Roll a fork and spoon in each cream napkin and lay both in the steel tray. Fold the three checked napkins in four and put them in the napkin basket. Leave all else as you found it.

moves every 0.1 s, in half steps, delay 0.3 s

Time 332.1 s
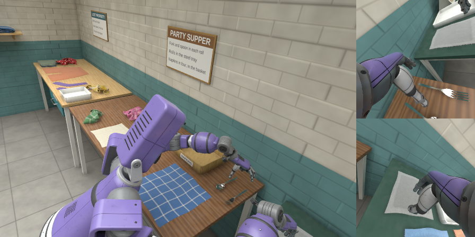C527 R625701396508600503593492536043t515518624i521576625m504575625r488576621e550668331 L607703478508600499402508516096t515512623i524395624m506394626r490460570e511673509

Rt500497500i500504501m500502500r500499500
Rt500488502i501511502m500510502r500487495
Rt500478501i502522501m501520502r501468476
Rt500476499i502522499m502525500r502467456
Rt500483497i501515497m502520498r501482459
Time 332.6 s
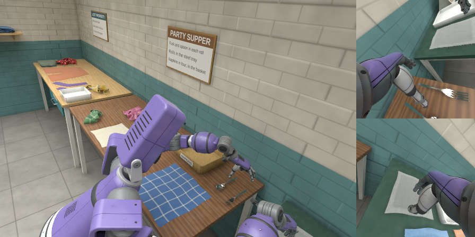C527 R625701396508600503593492536047t515516624i521578626m504577625r488575621e550668331 L607703478508600499402508516096t516513623i524394624m506394625r490460567e511673509

Ri501508498r501495475
Rr501501489
Rr500500494
Rt500502501i500496501m500497500 Lt499492502i500503501m500502500
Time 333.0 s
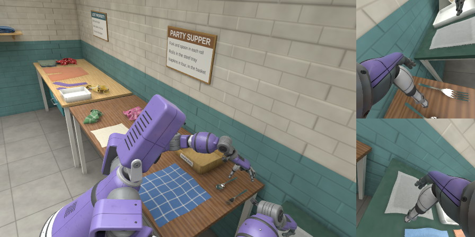C527 R625701396508600503593492536096t515490624i523601626m506604626r490540575e550668331 L607703478508600499402508516096t516513623i524394624m506394625r490460567e511673509

R499500502500502500500t500507501i500490501m500492500r500500498 L496500505500504500500t499487502i500508501m500508500
R497500500t500512501i500486501m500488500 L494502511500508500500t500485501i500511501m500512500
R493500502499504502500t500513501i500489500m500488500 L492504516499512502500t500489500i500512500m500512500
R493500502499506502500i500489500m500488500 L489506520499516504500t500491500i500511500m500512500
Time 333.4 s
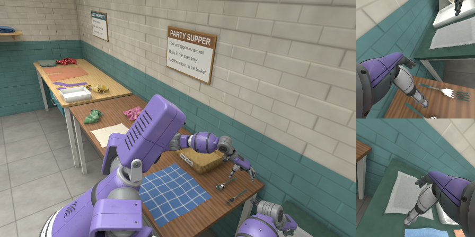C527 R625701396508600503593492535096t515489623i524602625m506604625r490540567e550668331 L607703478508600499402508516096t515508624i524396625m506396625r490460567e511673509

R491498505500508500500i500489500m500488500 L488508521500518503500t500489500i500511500m500512500
R488500505500508500500t500503498i500489500m500488500 L487510523500520503500t500487500i500511500m500512500
R485500506500508503500t500508499i500489500m500488500 L485510521499520502500t500490500i500511500m500512500
R484500507500508503500t500510500i500488500m500488500 L488510521497520503500t500491500i500512500m500512500
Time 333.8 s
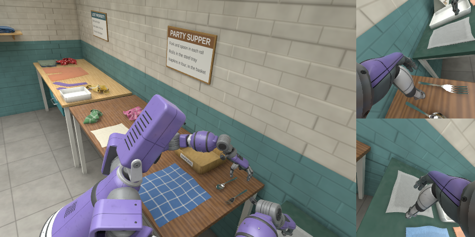C527 R624701397507600502594492532068t515504626i524586626m506588625r490540566e550668331 L605704482506600498404507526066t515493625i524412626m506412625r490460567e509673511

R482498509499508502500t500511500i500492500m500488500 L489514520499520504500t500491500i500512500m500512500
R482500509499508502500t500511500i500494500m500495500 L488516518499520504500t500490500m500506500
R482500509499508502500t500511500i500496500m500496500 L488516518500520503500t500496500i500506500m500506500
R481500510500508503500t500503500i500498500m500499500 L489514520500520503500t500499499i500502499m500501499
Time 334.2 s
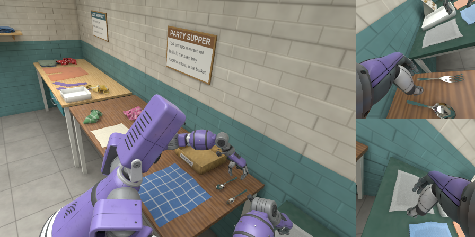C527 R621701398506600502596493526044t515512625i524571626m506572625r490540566e550668331 L602706486504600496408506539037t515479625i524427626m506428626r490460567e508674512

R480500512500508503500t500503499i499496499m500496499r500500499 L490516515500520503500t500495498i500504499m500504499r500500499
R480500512499508502500t500502500i500500499m500499500r500499500 L490518515500520503500t500497500i500501500m500502500
R479500514499508502500t500502500i500499500r500500501 L490518515499520504500t500497500i500501500m500502500
R477500512499508502500t501507499i500498500m500498499r500500499 L493518515497520503500t501492498i499504499m500504499r500499497
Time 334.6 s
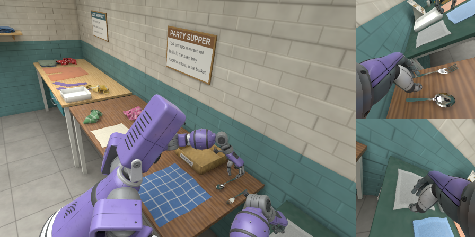C527 R617701400505600501598495521030t515522624i524566626m506567625r490540566e550668332 L600709490501600496415504552024t515473624i524435625m506434625r490460566e508675512

R477500512500510503500t500502500i500501500m500501500r500501500 L493518512500518503500t500501500i500500501m501500500r500500501
R477500512500512503500t500503500i500500499m500499500 L493520512500518503500i500499501r500500501
R476500514500516503500t500500501i500502501m500501501r500500501 L493522512500516503500m500498501
R473500517500518503500m500501500 L493524512499514502500
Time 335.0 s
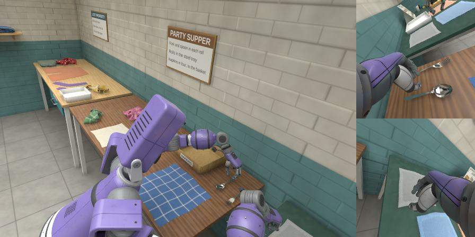C527 R612701403504600500599496515022t515527624i524564625m506565625r490540566e551668333 L598713493499600494423503564013t516466623i523438625m506438624r490459564e510676510

R470500517500520503500i500501500 L492526509500512503500
R469500519499520502500e508490525 L494528511500512503500
R470500517497518503500e507492523 L496526507502510501500
R473500517499516504500 L495522506502510501500
